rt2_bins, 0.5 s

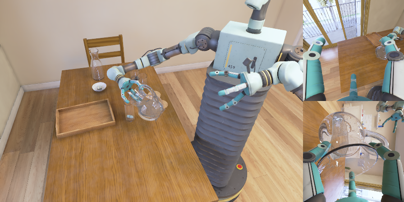R 321 -494 231, 31 93 -18, 56 -3 83, 110, tips 0 -70 146, 47 20 148, -62 28 148. L 434 -22 518, 50 -79 -35, -70 -61 39, 142, tips 0 82 147, 71 -41 147, -71 -41 147. Camera 1119 88 1012, -66 -39 -64, -52 86 0

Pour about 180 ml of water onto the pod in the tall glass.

0 127 125 130 138 128 128 84 128 128 128 128 128 128 128 128 128 128 128 128 128 128 128 0 128 128 128 128 128 128 128 128 128
